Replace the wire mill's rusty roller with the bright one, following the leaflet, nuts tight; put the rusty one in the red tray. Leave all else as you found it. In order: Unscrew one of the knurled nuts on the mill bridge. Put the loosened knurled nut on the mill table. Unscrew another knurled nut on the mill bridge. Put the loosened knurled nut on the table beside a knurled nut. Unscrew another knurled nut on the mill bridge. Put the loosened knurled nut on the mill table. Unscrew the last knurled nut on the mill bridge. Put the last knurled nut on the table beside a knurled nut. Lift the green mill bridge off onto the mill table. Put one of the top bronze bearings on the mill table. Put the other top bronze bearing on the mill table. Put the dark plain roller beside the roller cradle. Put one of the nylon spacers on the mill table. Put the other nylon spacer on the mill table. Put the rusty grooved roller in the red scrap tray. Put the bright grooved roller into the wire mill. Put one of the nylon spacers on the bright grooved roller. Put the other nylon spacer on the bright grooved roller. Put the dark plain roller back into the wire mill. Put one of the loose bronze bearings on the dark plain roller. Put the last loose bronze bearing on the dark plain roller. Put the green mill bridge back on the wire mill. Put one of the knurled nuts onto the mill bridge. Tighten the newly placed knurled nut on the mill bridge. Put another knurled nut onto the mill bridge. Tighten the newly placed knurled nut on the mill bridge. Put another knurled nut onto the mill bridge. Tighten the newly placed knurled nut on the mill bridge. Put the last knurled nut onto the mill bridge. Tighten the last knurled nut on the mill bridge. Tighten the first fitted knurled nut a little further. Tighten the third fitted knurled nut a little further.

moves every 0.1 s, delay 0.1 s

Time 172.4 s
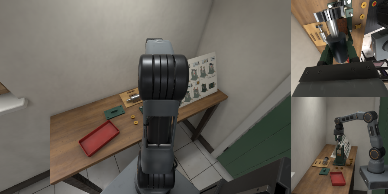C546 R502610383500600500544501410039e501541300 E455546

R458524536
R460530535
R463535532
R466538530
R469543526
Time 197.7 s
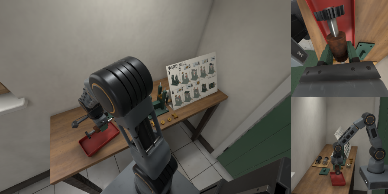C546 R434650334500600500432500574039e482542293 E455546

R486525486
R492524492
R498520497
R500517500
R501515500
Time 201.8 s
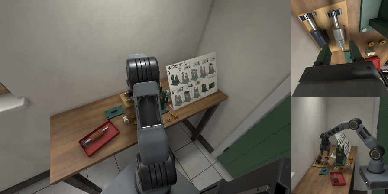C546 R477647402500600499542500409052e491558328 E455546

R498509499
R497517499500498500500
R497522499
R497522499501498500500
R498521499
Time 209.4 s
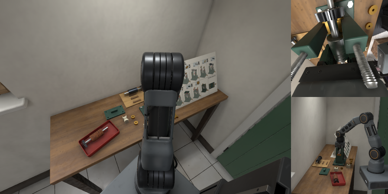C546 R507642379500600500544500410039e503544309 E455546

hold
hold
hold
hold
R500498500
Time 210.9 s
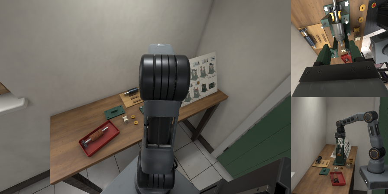C546 R506616378500600501546500411052e502540298 E455546

R460487481499470500500
R454498478499468500500
R453509476499467500500
R454518477500467500500
R457526479500466501500
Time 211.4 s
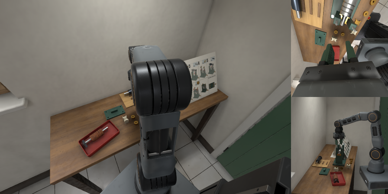C546 R484614368501600500586499450034e499538289 E455546

R461533481499466501500
R467540483499467500500
R472546486500467500500
R480550490500467501500
R486550494500468501500
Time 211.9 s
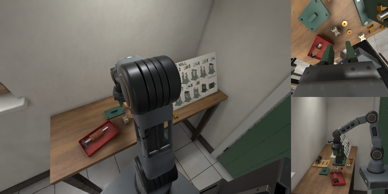C546 R465634359501600500600499509034e495539291 E455546

R493543496500473501500
R497533498500480500500
R499519499500489500500
hold
hold
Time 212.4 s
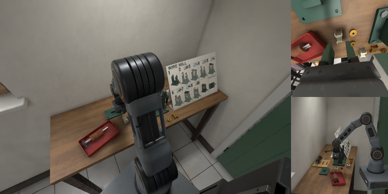C546 R462651357501600500590499544034e489543301 E455546

hold
R500512501500501500500
R500524501500502500500
R500526500
R500520500
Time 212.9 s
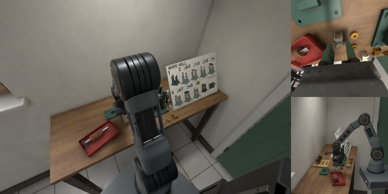C546 R462658358501600500590499543034e487544305 E455546

R500517500
R500515500
R500509500
hold
hold
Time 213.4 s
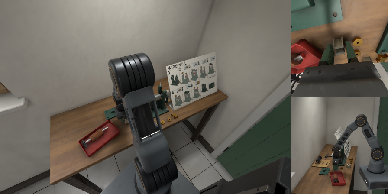C546 R462665358501600500590499543034e485547311 E455546

R500499500500500500465
hold
hold
hold
hold
hold
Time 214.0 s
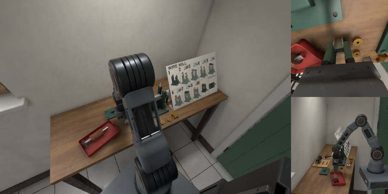C546 R462665358501600500590499543024e485547311 E455546

hold
hold
R500490500
R501477501
R503464501
R506456503
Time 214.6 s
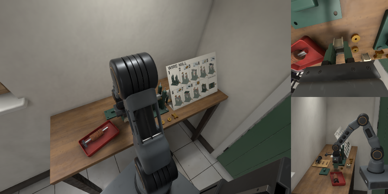C546 R463658358500600500590499543024e486545308 E455546

R513448507
R519445510
R525445512
R529447514
R533449516499499500500
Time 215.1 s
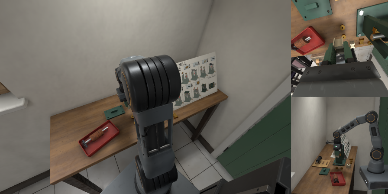C546 R472630362500600500590500543024e495539293 E455546

R536452518
R540457520
R541465521
R535486518
R525506513
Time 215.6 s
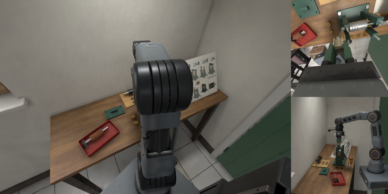C546 R492608372499600500590501544024e500538289 E455546

R512510507
R504505502
hold
hold
R500503501
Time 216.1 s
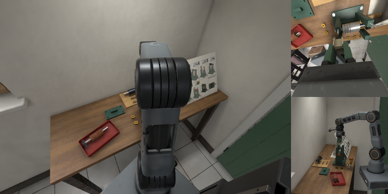C546 R497611374500600500590500544024e500539292 E455546

R499507500
R499516500
R500523500
R500521500
R500512500
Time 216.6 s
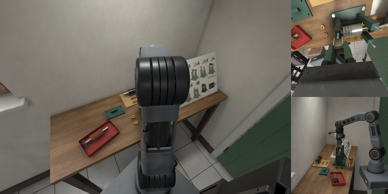C546 R497618374500600500590500544024e500539294 E455546

R500507500
R500507500
hold
hold
hold
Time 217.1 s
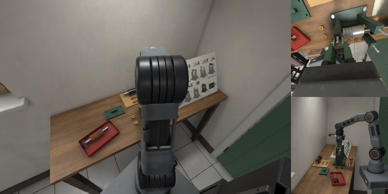C546 R497622374500600500590500544024e500540296 E455546

R500510500
R500519500
R499524500
R499521500
R499518500
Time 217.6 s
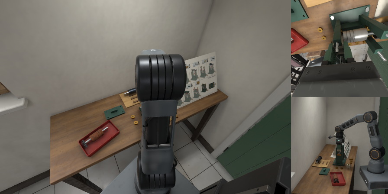C546 R497630374500600500590500544024e500540298 E455546

R500512500
R499507500
hold
hold
R500501500500500500511
hold
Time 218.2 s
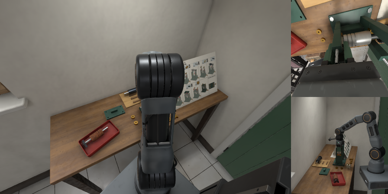C546 R497634374500600500590500544024e500541301 E455546

hold
hold
hold
hold
R500494500
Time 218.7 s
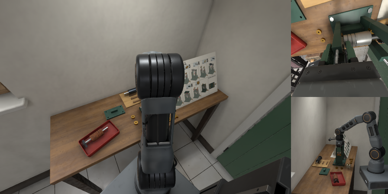C546 R497634374500600500590500544035e500541301 E455546

R500484500
R500476500
R500473500
R500472501
R500472500
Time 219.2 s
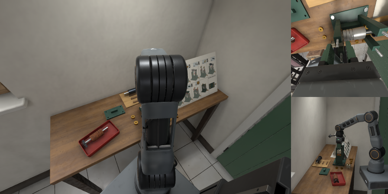C546 R497624374500600500590500544035e500540297 E455546

R499472493
R499473480
R499481465
R498497455
R498515454
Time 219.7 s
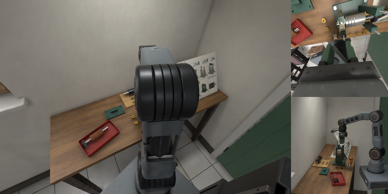C546 R496611364500600501590500544035e501538285 E455546

R499531460
R499542469
R499549478
R499551485
R500551490
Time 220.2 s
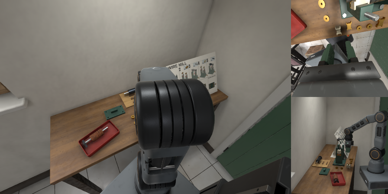C546 R495631347500600500590500544035e501537273 E455546

R500546494
R500537497
R500524499
R500511500
hold
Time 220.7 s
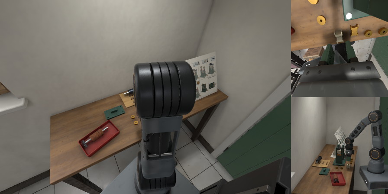C546 R495651344500600500590500544035e500538287 E455546

hold
hold
hold
R499512500
R499523500
R500525501
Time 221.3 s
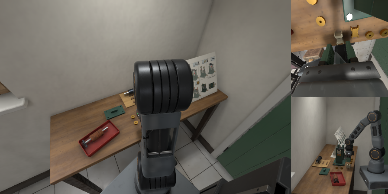C546 R495654345500600500590500544035e500538289 E455546

R500520500
R500517499
R500515500
R500509500
hold
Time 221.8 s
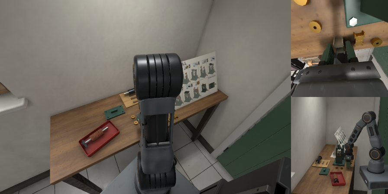C546 R495664344500600500590500544035e499541300 E455546

hold
R500500500500500500465
hold
hold
hold
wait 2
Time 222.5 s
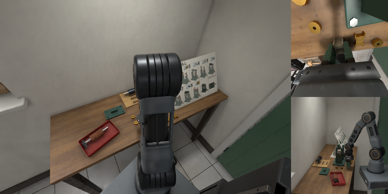C546 R495664344500600500590500544024e499541301 E455546

hold
hold
R500489500
R500477500
R500466500
R501459502
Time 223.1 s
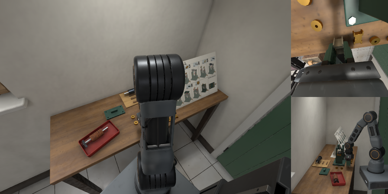C546 R495660344500600500590500544024e499540296 E455546

R502451504
R503445506
R505443509
R507444512
R510446517
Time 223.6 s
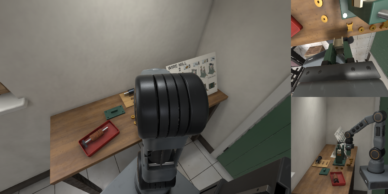C546 R496633347500600501590500544024e501537276 E455546

R513449523
R517454530
R520460536
R524471543
R527483547
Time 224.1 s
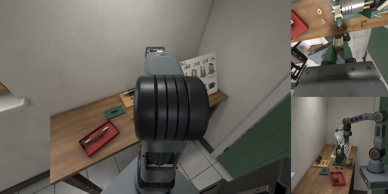C546 R504607360500600500590500544024e501537277 E455546

R528498549
R527510547
R520519536
R513522523
R506515511
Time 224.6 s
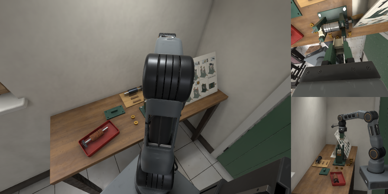C546 R517607382500600499590500544024e505541300 E455546

hold
hold
hold
R500504500
R500508499
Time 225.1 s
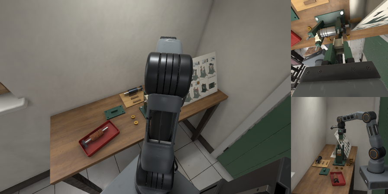C546 R519610385500600500590500544024e506542303 E455546

R501517499
R501523500
R500520500
R499512500
R499508500
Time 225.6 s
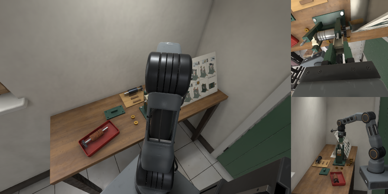C546 R519619385500600500590500544024e506543305 E455546

R500507500
hold
hold
R500501499499500501500
hold
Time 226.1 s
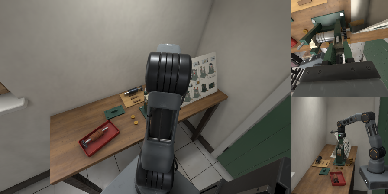C546 R519622385501600501590499544024e506543306 E455546

hold
R499509499
R499519499
R499524499
R499522499
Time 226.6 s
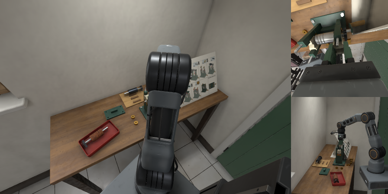C546 R519626385500600500590500544024e506544307 E455546

R499518499
R499514499
hold
R499502499
hold
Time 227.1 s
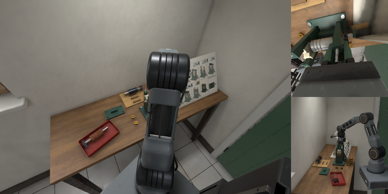C546 R519634385500600500590500544024e507545310 E455546

hold
R500501499499500500511
hold
hold
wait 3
R500494500
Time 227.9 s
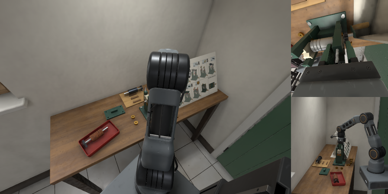C546 R519634385500600500590500544035e507545310 E455546

R500485500
R500477500
R500473500
R500472500
R500471500
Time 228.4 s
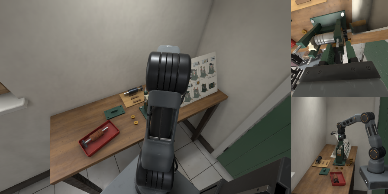C546 R519624385500600500590500544035e506544307 E455546

R491474505500508500518
R475478515500521500500
R459488524500532500500
R450501529500537500500
R447512530500539500500
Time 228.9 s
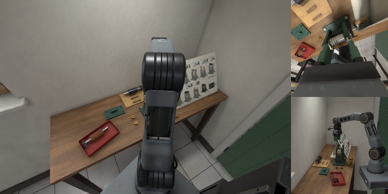C546 R507613392500600500599500512053e504544308 E455546

R448519530501540500500
R450526529501540500500
R453533528501539500500
R458541525500539500500
R465548521501539500500
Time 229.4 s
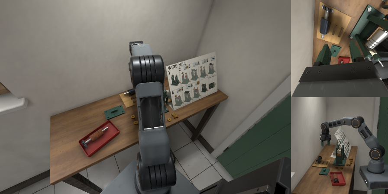C546 R481626408501600500582499443053e494555324 E455546

R475549515501536501500
R486544508501530501500
R495531503501520500500
R499515501
hold
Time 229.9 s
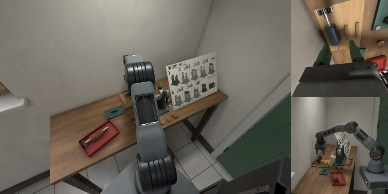C546 R471647413500600500543499410053e488566335 E455546

hold
hold
hold
R498508504504500503500
R496517508508499505500
R495522511510498505500
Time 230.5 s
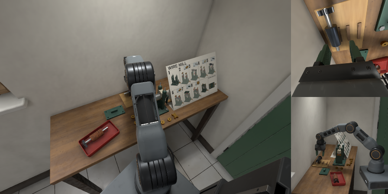C546 R471649414498600504543505410053e489567336 E455546

R495522511510498505500
R496521508507499503500
R498521504
R498519503
R498517503
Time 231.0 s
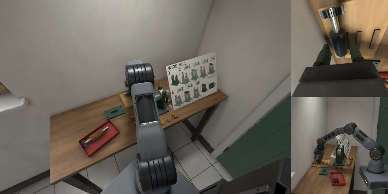C546 R469661418492599515544517412053e488570338 E455546

R499510502
hold
hold
R500500500500500501460
R500500500500500500460
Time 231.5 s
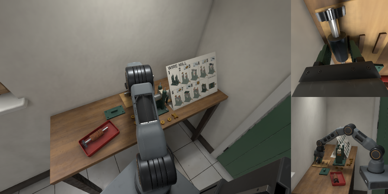C546 R469664419492599515544517412053e488572340 E455546

R500500500500500500460
hold
hold
R500500500500500500460
R499500501501500500460
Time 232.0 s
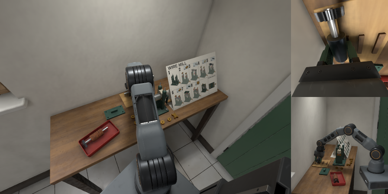C546 R469665419492599515544517412040e488572340 E455546

hold
hold
R499499501500500500500
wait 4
R499492500
R500485499
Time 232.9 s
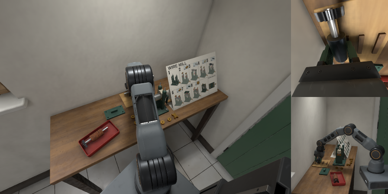C546 R469665419492599515544517412039e488572339 E455546

R501477498
R503473496500500499500
R505473494496500497500
R506474491492500495500
R505475491490500495500
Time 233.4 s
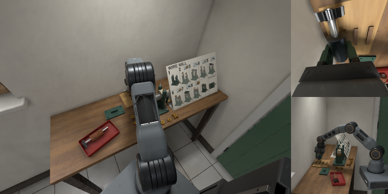C546 R470654416494599511545512411039e489567336 E455546

R505473491491500495500
R508465489494500496500
R512455487
R520450481
R526451475
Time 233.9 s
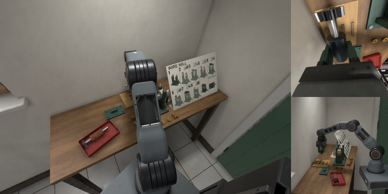C546 R474637410500600500545500411039e490563332 E455546

R531455470
R533458468500501500500
R535461466
R537464464
R539472462
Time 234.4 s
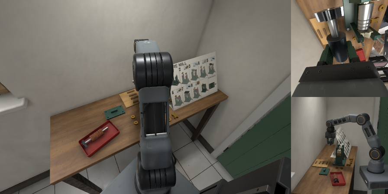C546 R491616394499600500544500410039e498547313 E455546

R539481463
R530497471
R519510481
R509511491
R503503497
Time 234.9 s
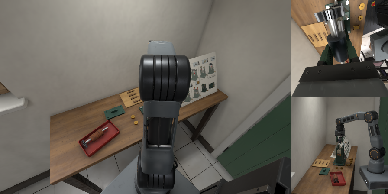C546 R506613379499600500544500410039e502540297 E455546

hold
hold
R500500500
R500503500
R500510500500501499500
R501517500
